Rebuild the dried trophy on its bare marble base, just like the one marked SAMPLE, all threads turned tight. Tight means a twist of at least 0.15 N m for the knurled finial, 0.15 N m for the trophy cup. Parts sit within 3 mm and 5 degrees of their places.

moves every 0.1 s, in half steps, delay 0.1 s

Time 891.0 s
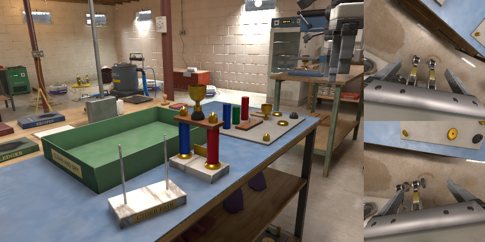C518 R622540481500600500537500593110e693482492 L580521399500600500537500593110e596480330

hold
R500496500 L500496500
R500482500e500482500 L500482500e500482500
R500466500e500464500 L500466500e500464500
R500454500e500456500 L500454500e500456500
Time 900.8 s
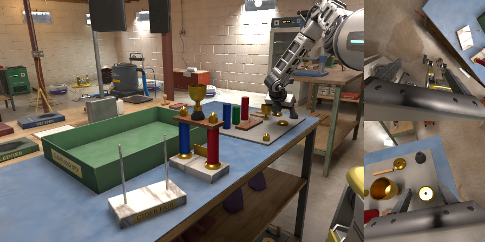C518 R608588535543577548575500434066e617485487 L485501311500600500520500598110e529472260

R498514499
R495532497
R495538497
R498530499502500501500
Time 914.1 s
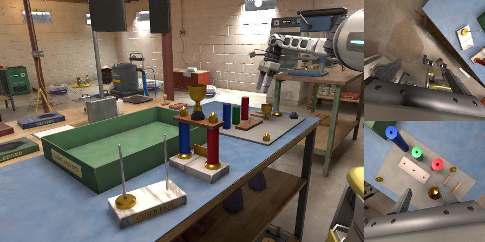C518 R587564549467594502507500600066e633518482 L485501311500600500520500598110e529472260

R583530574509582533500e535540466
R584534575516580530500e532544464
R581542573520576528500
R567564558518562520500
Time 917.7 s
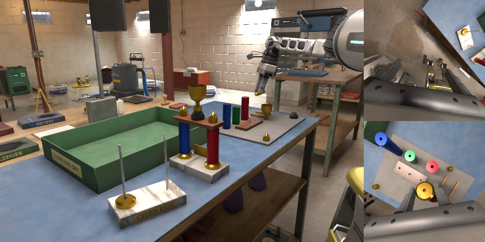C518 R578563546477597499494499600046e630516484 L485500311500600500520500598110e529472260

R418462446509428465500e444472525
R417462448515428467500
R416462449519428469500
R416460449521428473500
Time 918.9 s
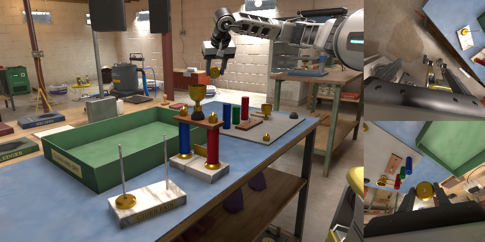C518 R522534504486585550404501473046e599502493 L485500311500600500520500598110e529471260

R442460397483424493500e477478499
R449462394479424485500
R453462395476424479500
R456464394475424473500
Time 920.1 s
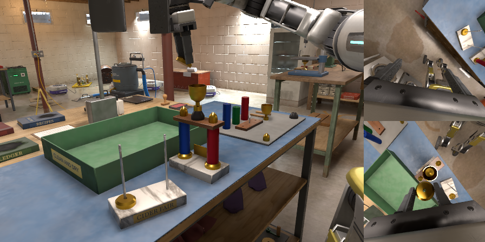C518 R497520438516598508540500408046e552477472 L485501311500600500520500598110e529472260

R474550414519432472500e425480387
R475560417521436476500e432500387
R475564420524436483500
R474564421526436487500
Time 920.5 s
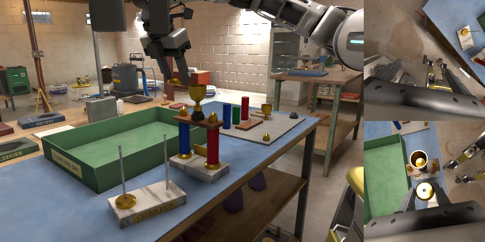C518 R490533417525589538584500445046e532473441 L485501311500600500520500598110e529471260

R472562420528438488500
R473560423527442489500
R478554444521456495500
R487544467511474498500
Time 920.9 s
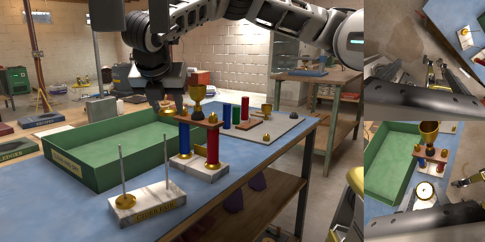C518 R485546401510578562599500484046e525482419 L485501311500600500520500598110e529471260

R494526488504490501500
hold
R500500500
hold
R500502500
R497514501
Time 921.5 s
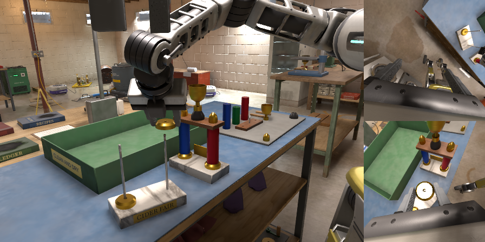C518 R484550400507577564599500488046e524484417 L485500311500600500520500598110e529471260

R496528502
R499530502
R499522502
R500510500
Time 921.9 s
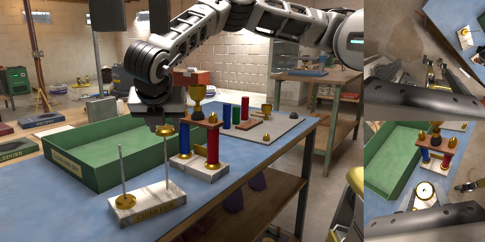C518 R484554400507576564599500488046e524487416 L485501311500600500520500598110e529471260

hold
hold
R501528498
R501556498
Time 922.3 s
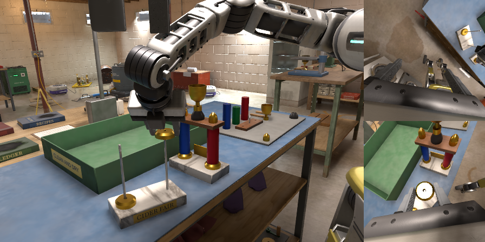C518 R483556400507577564599501488046e523489416 L485501311500600500520500598110e529471260

R501572498
R501580498
R501584498
R501584498e497564493
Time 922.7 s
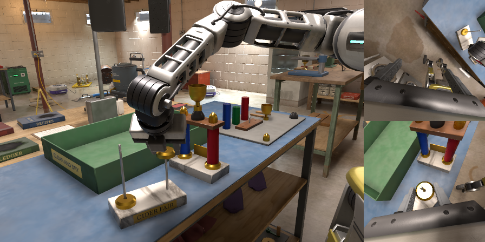C518 R483570400507576564599500488046e522497414 L485501311500600500520500598110e529471260

R501578498e499566497 Le499500502
R501570498e504562498
R501552498e503550495
R501532498
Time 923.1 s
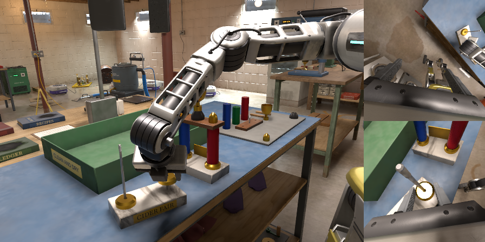C518 R483588400507576564599500488046e522513412 L485500311500600500520500598110e529471260

R501516498
hold
hold
hold
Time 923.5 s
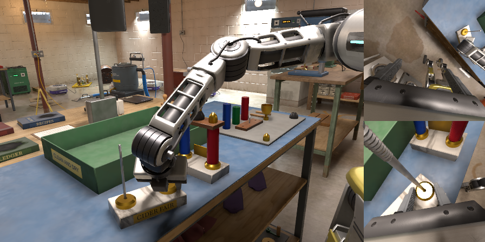C518 R483591400507576564599501488046e522515412 L485501311500600500520500598110e529472260

R501500498498500499514
hold
hold
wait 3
R499468502
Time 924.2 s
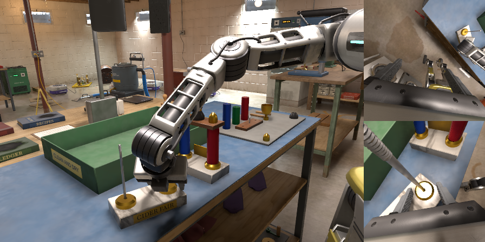C518 R484591400507577564599500488060e522515412 L485501311500600500520500598110e529472260

R500436507
R498412520497500501500
R496404541494500501500
R495406560493502500500
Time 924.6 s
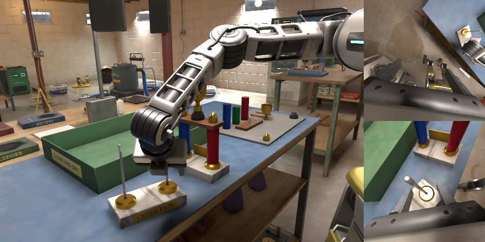C518 R483577403507578562599500489060e521502421 L485501311500600500520500598110e529472260

R495414574493502500500
R493418580490502500500
R493420580490502500500
R493420580490502500500
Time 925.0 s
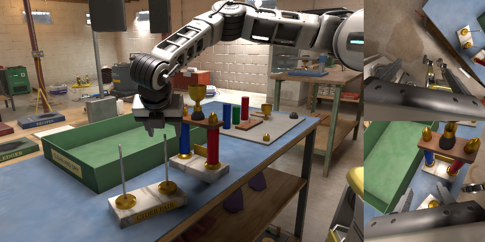C518 R482560417507581558599500488060e525491435 L485501311500600500520500598110e529472260

R492420582490500500500
R494424586490500500500
R498432588489502502500
R500442595489502502500
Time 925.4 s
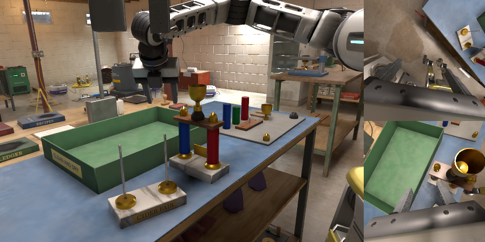C518 R480542435507586551599500487060e533482451 L485501311500600500520500598110e529472260

R506452601489502502500
R512470606486502503500e553492561
R517488609484502501500e554500559
R523510608484502501500
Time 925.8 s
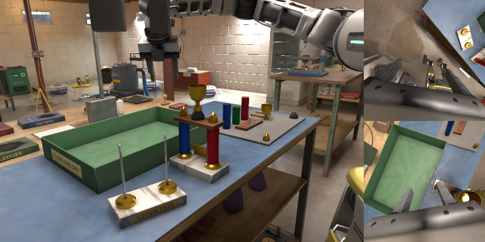C518 R482532460506591540599500486060e547479468 L485501311500600500520500598110e529472260

R528528604486502503500
R536538600486502503500
R543542596486502503500
R554542591486502503500
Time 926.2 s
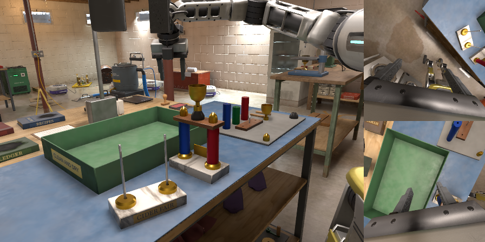C518 R489538483505596529599500484060e560485480 L485501311500600500520500598110e529472260

R562542586486502503494
R569542579486502503500
R575542574486502503500
R583538567488502504500
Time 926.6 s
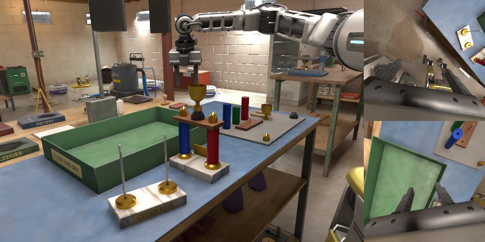C518 R503547502503598518599500483054e576493489 L485500311500600500520500598110e529472260

R588536563489502502500
R590536560487502501500
R592536556487502501500
R592536554489502502500
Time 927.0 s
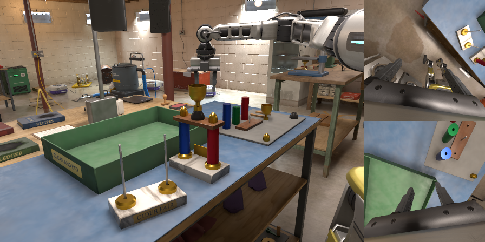C518 R520554514502600510598500482054e590499492 L485500311500600500520500598110e529472260

R589536551489502502500
R566538541492502502500
R539536524494500501500
R518522510
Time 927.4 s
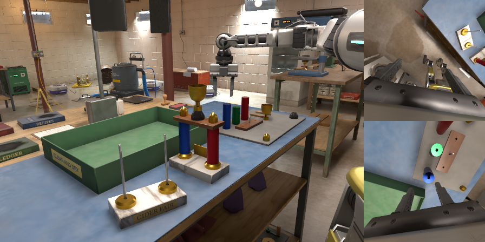C518 R539564526500600501598501480054e604505492 L485500311500600500520500598110e529472260

hold
R502500501
hold
R500504500
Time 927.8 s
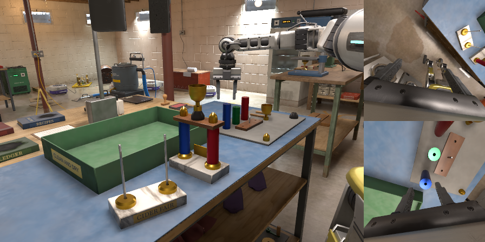C518 R541566526500600500598501481054e605506492 L485501311500600500520500598110e529472260

R501520498
R503536499498502499500
R504546501
R502548501
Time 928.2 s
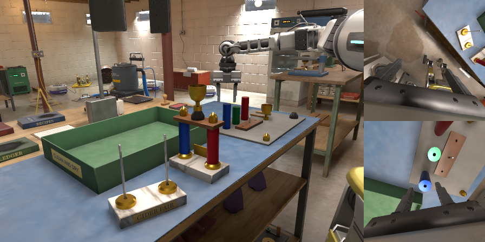C518 R541570526500600500598500480054e604506492 L485500311500600500520500598110e529472260

R502538501
R500526500
R500514500
hold
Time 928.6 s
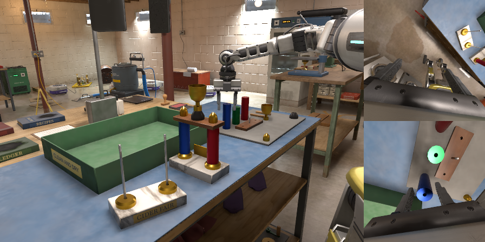C518 R542579526500600500598500480054e603506493 L485500311500600500520500598110e529472260

hold
hold
R500498500500500500460
R500500500500500500460
R500500500500500500460
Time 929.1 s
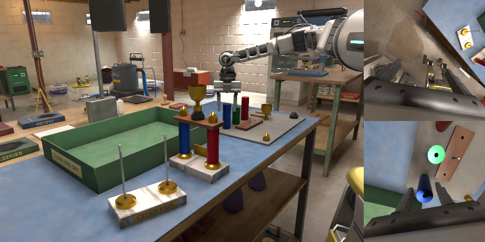C518 R542579526500600500598500480042e603506493 L485500311500600500520500598110e529472260

R500500500500500500490
R500486500500500500490
R500458500500500500490
R491432492
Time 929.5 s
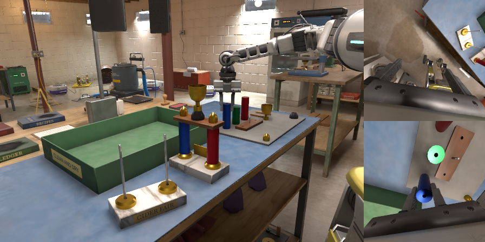C518 R542576526500600500598500480033e604506493 L485501311500600500520500598110e529472260

R476414479
R457416463
R440434446
R428450438
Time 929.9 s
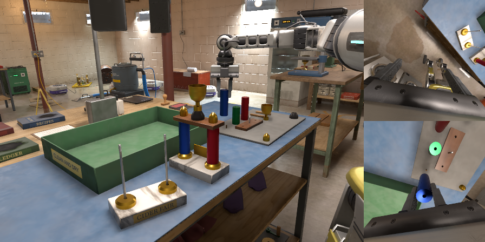C518 R537561522500600500598500480033e603505493 L485500311500600500520500598110e529472260

R424456433e442470499
R424458431e442468496
R425458429e437468493
R429458427e439470490
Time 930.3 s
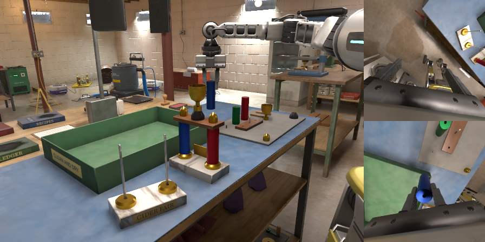C518 R518549506500600500598500480033e587497492 L485500311500600500520500598110e529472260

R433456425e441472486
R438456421e442468482
R443456417
R447456415
